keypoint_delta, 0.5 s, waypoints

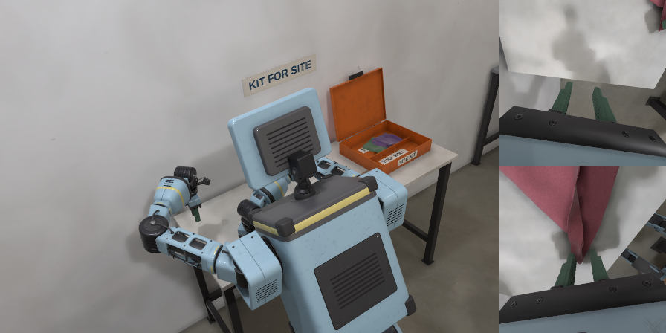R -131 1187 1129, 0 100 0, 95 0 -31, 26. L -367 1059 1225, -1 100 -1, 43 0 -90, 37. Base. Camera 1213, -7 56 82, 99 13 0

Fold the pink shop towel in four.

R501465505496499503504499498 L500500500 B500500500
